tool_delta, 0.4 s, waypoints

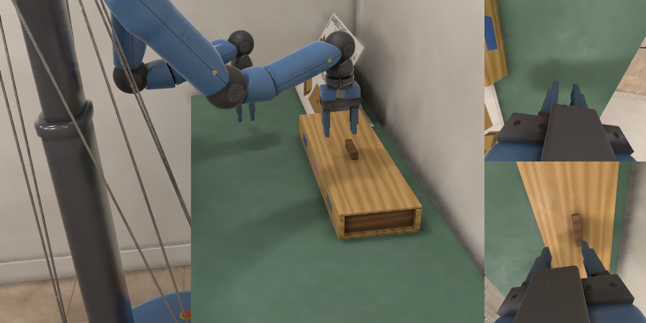R 208 673 1388, 2 100 1, 100 -2 8, 60. L -39 723 1623, 0 100 0, -100 0 -7, 26. Base. Camera 825, -3 47 88, 100 7 0

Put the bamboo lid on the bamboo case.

R467415478495502500500 L500500500500500500500 B500500500
